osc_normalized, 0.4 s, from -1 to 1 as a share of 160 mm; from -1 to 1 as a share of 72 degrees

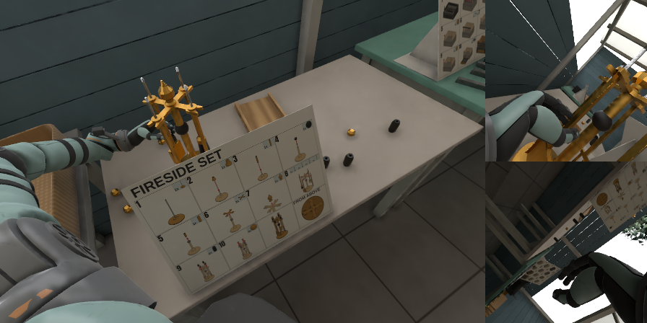R 457 -439 141, 97 -26 -1, 26 96 -5, 16, tips 13 25 105, 20 54 105, 6 53 105. L 412 505 156, 19 -98 0, -98 -19 1, 16, tips 12 -25 104, 18 -54 106, 4 -53 105. Base. Head 32 44. Camera 151 44 597, 48 38 -79, 52 -85 -9

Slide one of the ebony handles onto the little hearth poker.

[0.000, 0.000, 0.000, 0.000, 0.000, 0.000, 0.61, 0.000, 0.000, 0.000, 0.000, 0.000, 0.000, 0.000, 0.000, 0.000, -0.026, 0.198, -0.004, 0.087, -0.005, -0.013, -0.12, 0.001, 0.092, 0.000, 0.000, -0.096, 0.000, 0.000, -0.095, 0.000, 0.000, 0.000, 0.000, 0.000, 0.000]
